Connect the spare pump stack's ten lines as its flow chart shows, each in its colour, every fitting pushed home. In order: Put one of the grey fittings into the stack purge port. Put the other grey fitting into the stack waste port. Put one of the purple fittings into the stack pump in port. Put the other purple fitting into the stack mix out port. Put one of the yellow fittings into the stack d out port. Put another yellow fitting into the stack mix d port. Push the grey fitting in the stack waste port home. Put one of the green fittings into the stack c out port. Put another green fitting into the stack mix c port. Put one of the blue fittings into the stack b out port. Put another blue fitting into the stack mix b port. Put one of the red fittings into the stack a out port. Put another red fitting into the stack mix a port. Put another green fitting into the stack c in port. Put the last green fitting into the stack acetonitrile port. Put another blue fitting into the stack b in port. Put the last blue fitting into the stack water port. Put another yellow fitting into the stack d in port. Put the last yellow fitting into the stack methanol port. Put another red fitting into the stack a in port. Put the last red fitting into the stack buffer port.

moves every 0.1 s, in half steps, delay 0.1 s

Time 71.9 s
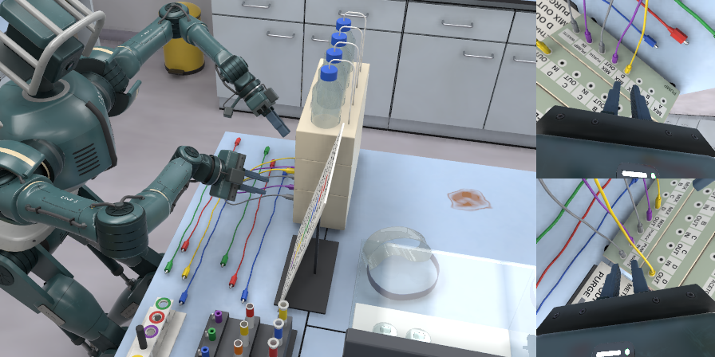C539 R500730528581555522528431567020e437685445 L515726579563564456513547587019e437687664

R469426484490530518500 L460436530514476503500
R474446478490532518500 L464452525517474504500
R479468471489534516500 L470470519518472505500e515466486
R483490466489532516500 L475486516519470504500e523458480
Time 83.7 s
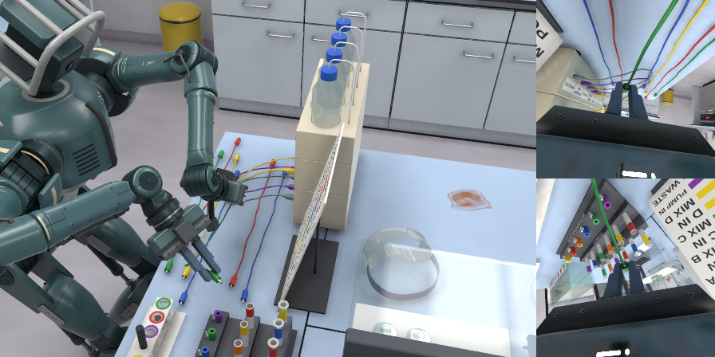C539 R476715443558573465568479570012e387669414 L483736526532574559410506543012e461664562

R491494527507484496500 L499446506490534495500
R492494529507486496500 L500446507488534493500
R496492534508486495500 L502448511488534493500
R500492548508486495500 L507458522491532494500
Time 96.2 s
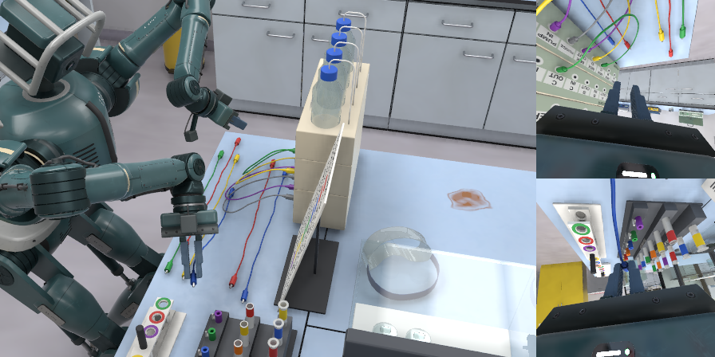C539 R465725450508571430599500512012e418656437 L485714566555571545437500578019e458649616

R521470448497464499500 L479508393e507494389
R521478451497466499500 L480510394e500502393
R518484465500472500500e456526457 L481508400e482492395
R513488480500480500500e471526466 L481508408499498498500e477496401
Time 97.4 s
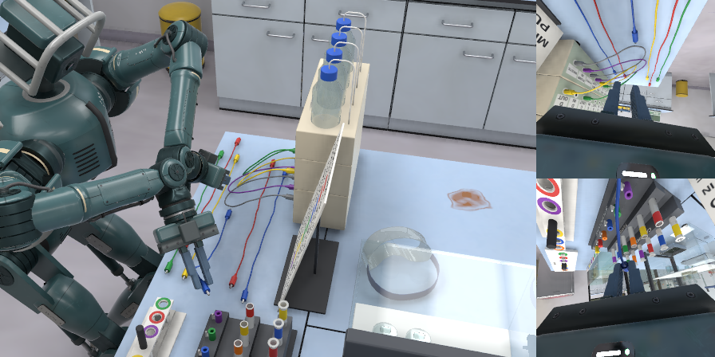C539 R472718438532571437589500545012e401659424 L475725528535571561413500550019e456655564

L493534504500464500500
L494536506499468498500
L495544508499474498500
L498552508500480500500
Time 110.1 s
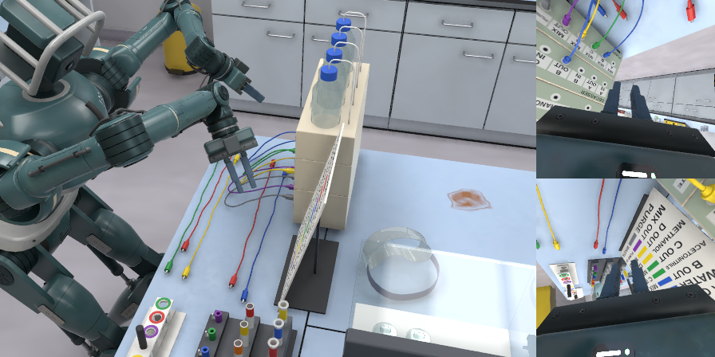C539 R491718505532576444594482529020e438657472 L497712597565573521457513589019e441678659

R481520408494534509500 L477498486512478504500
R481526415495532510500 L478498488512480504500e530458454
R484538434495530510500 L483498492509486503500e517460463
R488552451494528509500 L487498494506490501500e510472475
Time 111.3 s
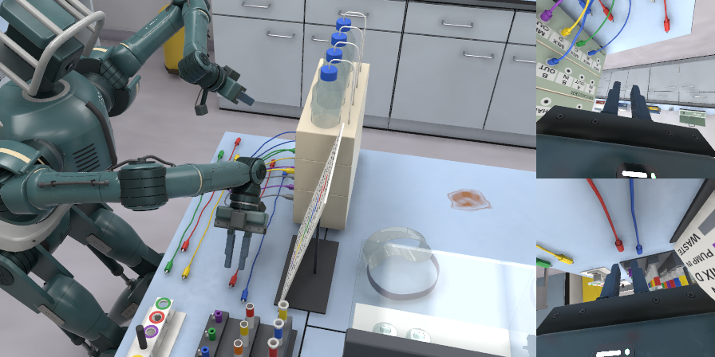C539 R483749477483570431597500475020e445678466 L490711594556571544438501579019e452665645

hold
hold
R498514501502502499500e502502503
R494530502502504499500
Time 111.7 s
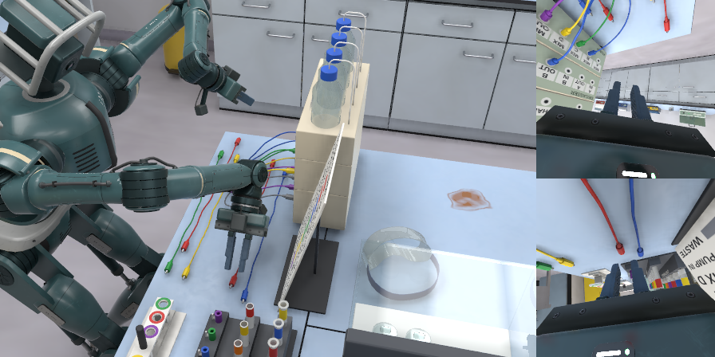C539 R483749477482570431597500475020e445679466 L490711594556571543438501579019e451665645

R494534502501504502500
R498530501
R500524500
R500518500
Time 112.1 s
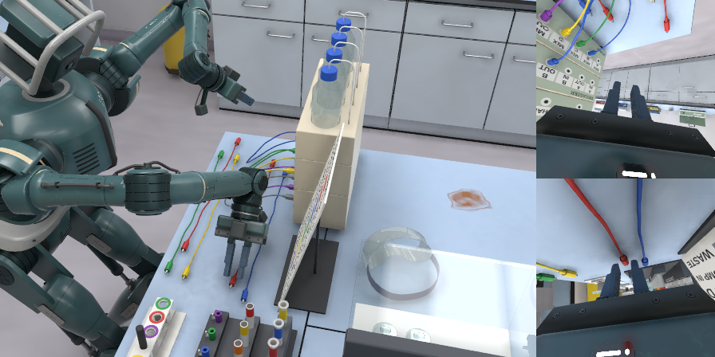C539 R482756477480571432596500472020e446682467 L490711594556571543438501579019e452665645

R500510500
R500504500
R500504500500500500496
hold
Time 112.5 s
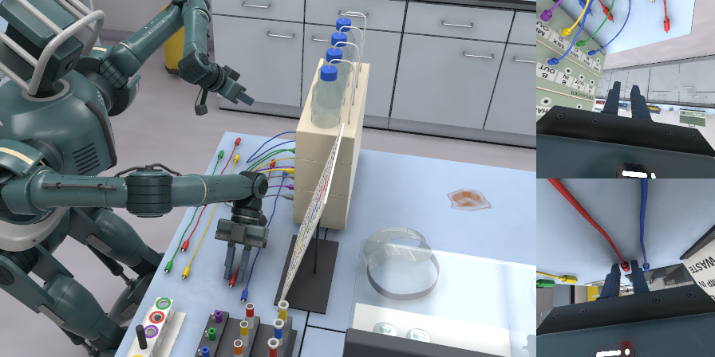C539 R482758477480571432596500472020e446683468 L490711594556571543438501579019e452665645

hold
hold
R502504499502500499484
hold
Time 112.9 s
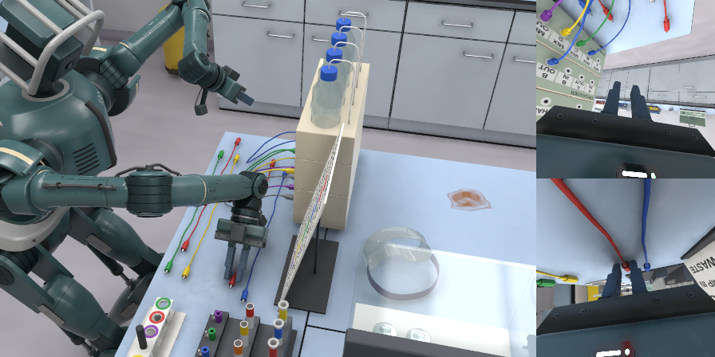C539 R482758477480570432596500472013e446683468 L490711594556571543438501579019e452665645

hold
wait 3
R503496498501496497500
R502484496501494497500
R500468496500490500500
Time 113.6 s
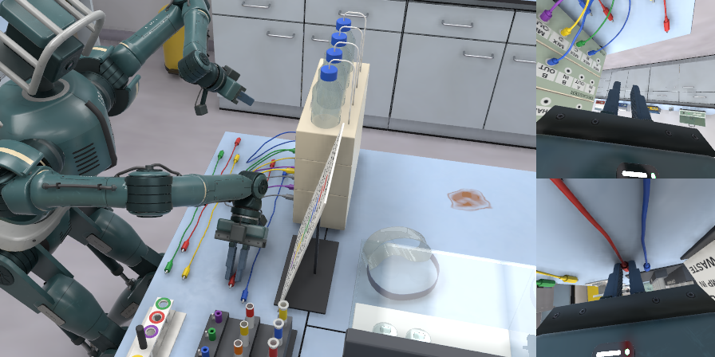C539 R482758477481571432596500473012e446683468 L490711594556571543438501579019e452665645

R499456491500488500500 L501500497
R498446482500486500500 L498502482e506482480
R499438472500482500500 L496504460e512462456
R500434462500480500500 L492504436e518444429
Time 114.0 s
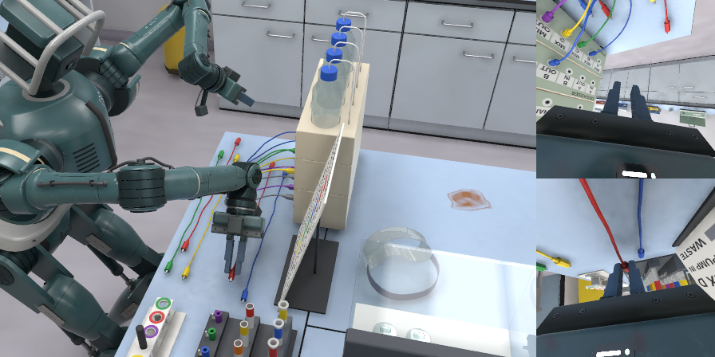C539 R482749475487571431598499481012e444676463 L490712592556571543438501579019e452664643

R500432455498478501500 L491506420e525444410
R499432451498476501500 L492506406e522446393
R500434448500476500500 L492508398e522460386
R500442441500476500500 L490506395e521478389
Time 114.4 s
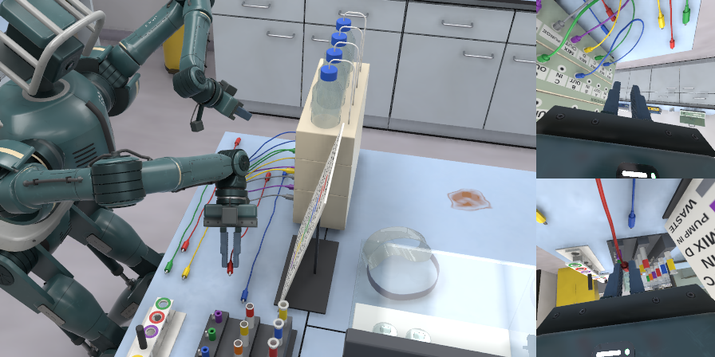C539 R482734465499571429600499499012e436664454 L489713575556570544438500578019e457652623

R503450434499474498500 L490508395e517488389
R504464429498470501500 L488508396e500482388
R505472423498468501500 L489508398e492486391
R505478423499468498500 L491508397e494504399
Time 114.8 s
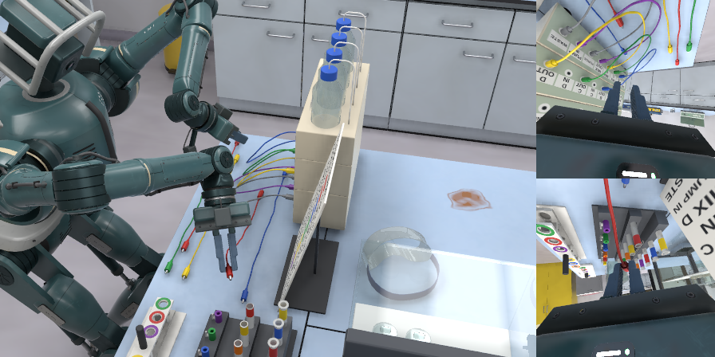C539 R483723451514571431598499519012e423658441 L486715552556570544438500578019e460647598

R507482429499470498500 L491508401498498501500e496516405
R507486448500476500500e453522449 L495512418498494501500
R507488470500482500500e469524463 L501518435500488500500
R504496488500490500500 L507524460500480500500
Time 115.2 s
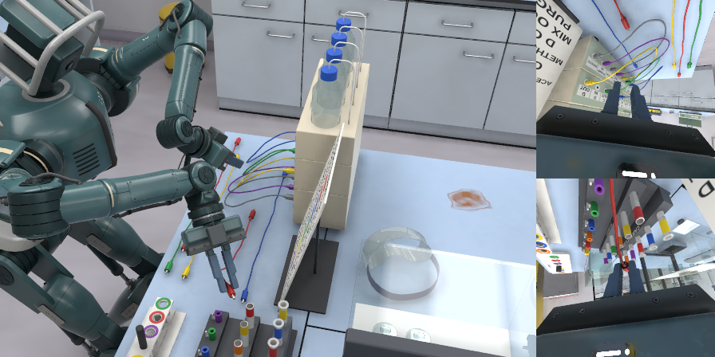C539 R484719436529571436591499541012e410659428 L484717531554571545436500577019e458650576

R504498502 L513528480500472500500
R503498505 L516530492500468500500
R501500502500500500500 L518532498500464500500
L519534500500464500500
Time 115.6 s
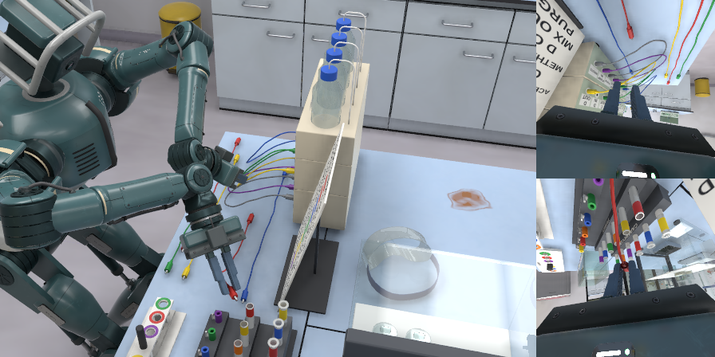C539 R485718435532571437589499545012e409661426 L486723525544571555422500562019e459657565

L519534500500464500500
L516536499500466500500
L516538499499468498500
L514546503500474500500
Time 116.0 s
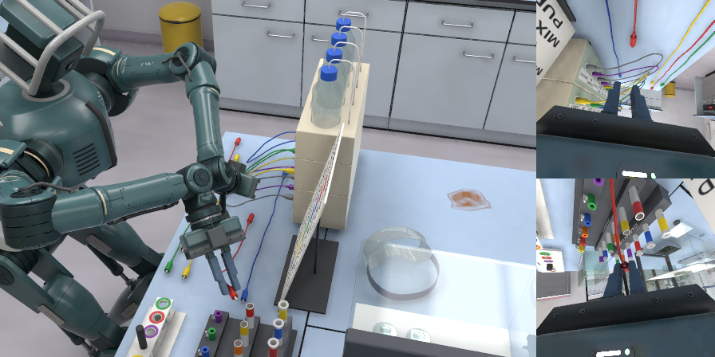C539 R485718435533571437589499545012e408661426 L490730525527571565408499538019e461667559

L510554508500482500500
L506558510500490500500
L505556511
L505548511
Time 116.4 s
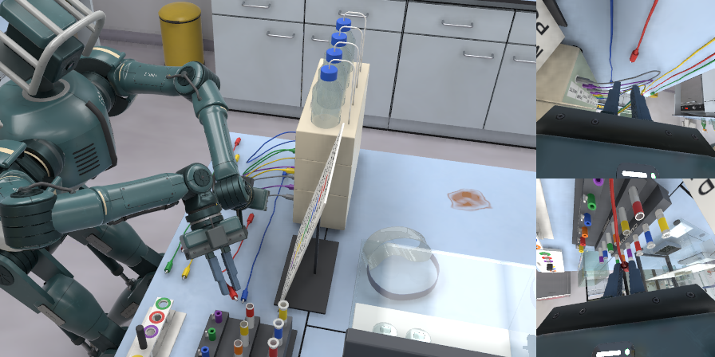C539 R485718435533571437589499545012e408661426 L492741526516571569403499524019e462677556

L503534508
L500518504
hold
hold
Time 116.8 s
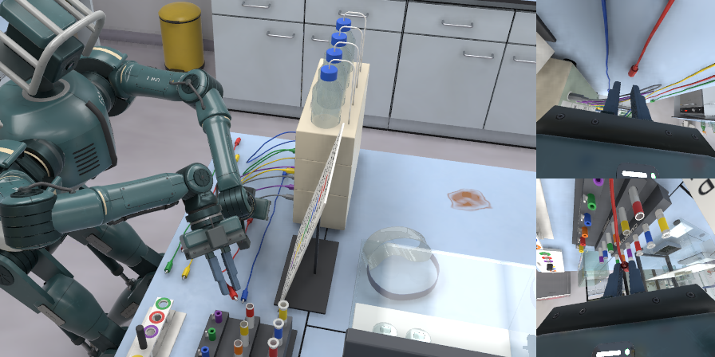C539 R485718435533571437589499545012e408661426 L493749528516571569403499524019e464681556

hold
hold
L493514500500502500500
L487526499501504497500
L490532499501504497500
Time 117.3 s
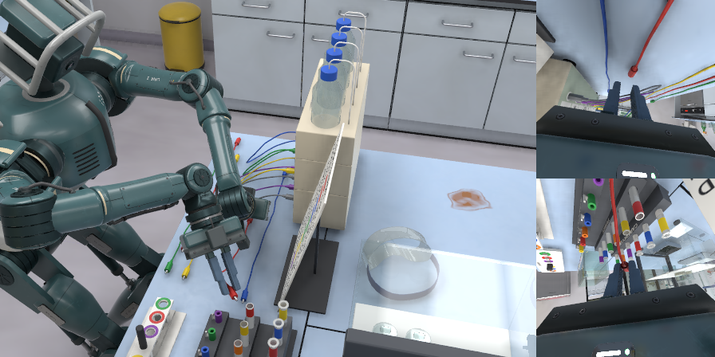C539 R485718435533571437589499545012e408661426 L492750528517571569403499524019e464682557

L494530499500502500500
L497524499
L500518500
L500510500
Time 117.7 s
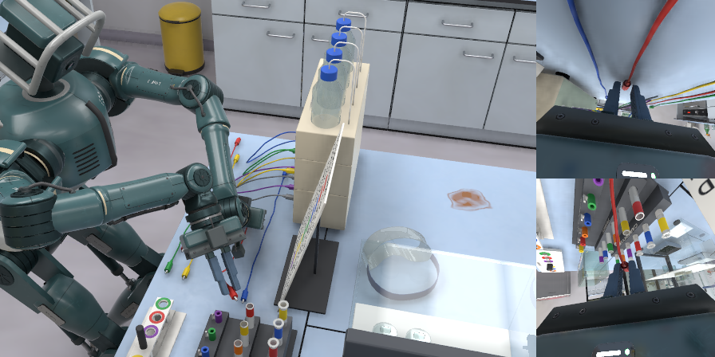C539 R485718435533571437589499545012e408661426 L491757528518571568403500526019e464685556

L500504500
hold
L500504500500500500497
hold
L500504500498500501481
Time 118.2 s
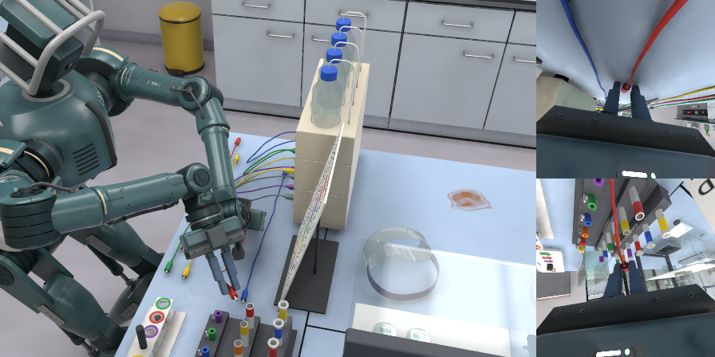C539 R485718435533571437589499545012e408661426 L491757528519570569403500526017e464686555

hold
hold
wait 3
R501498502502494499500 L500498493
R501496502505490497500 L499490487
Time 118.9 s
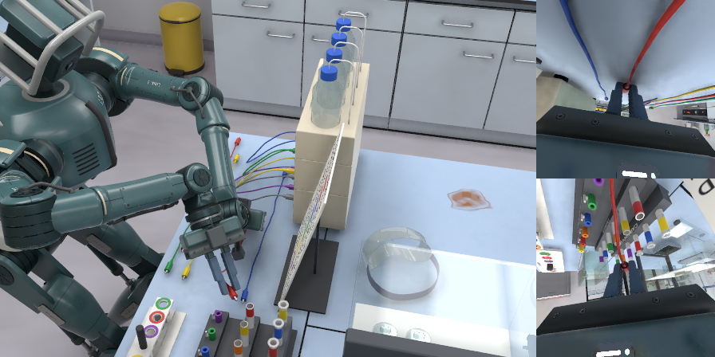C539 R485718435533571437589499545012e408661426 L491757527518570569403500526012e464686555

R498494504507484493500 L495474482
R495494508509478492500 L494460483
R490492511511476491500 L497450488499504498500
R488492515513476491500 L498444494499508498500
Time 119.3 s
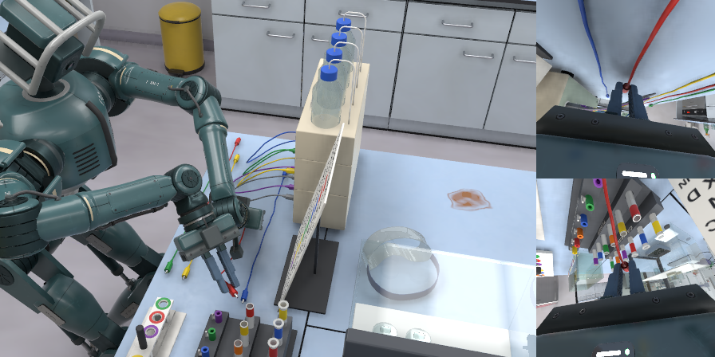C539 R484717436543572445583493555012e402662422 L490752524518571568403500526012e462683554

R487492520512478492500 L497444499496512498500
R487492525509480492500 L498446501493518497500
R486492530507482493500 L500448504492526495500
R483494532508484495500 L500448504491530494500
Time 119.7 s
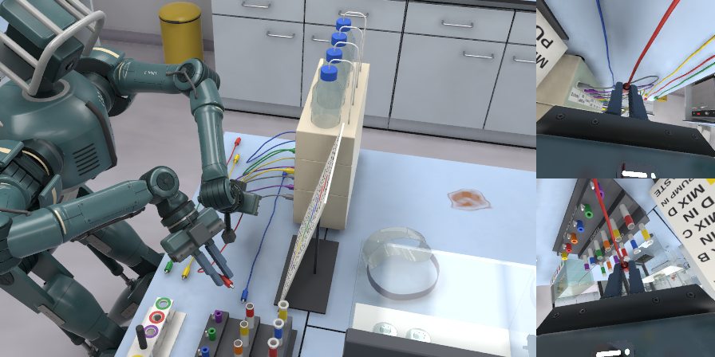C539 R482715441556573460572482567012e393666416 L490740523526572564407503535012e462673558

R484492534507486496500 L499448506490530495500
R486492533507486496500 L499450506490530495500
R484494534507486496500 L499450506490532495500
R484494534508488495500 L498450504490532495500
